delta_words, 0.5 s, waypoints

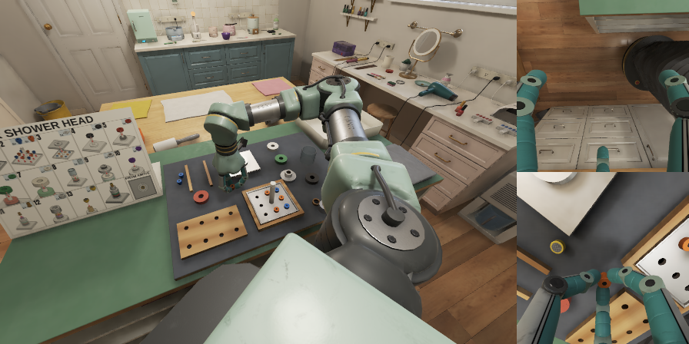R -86 491 427, 0 100 0, 55 0 -84, 12, tips 0 -12 146, 13 7 146, -13 8 146. L -489 291 -140, 0 100 0, 63 0 77, 142, tips 0 82 147, 71 -41 147, -71 -41 147. Base. Head -51 45. Camera 552, 0 71 71, 100 0 0

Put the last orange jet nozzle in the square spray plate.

R right 39 up 7 near 24 ccw 25 close 12t500508496i490494494m510494494 L right 0 tipaway 0 B500501500
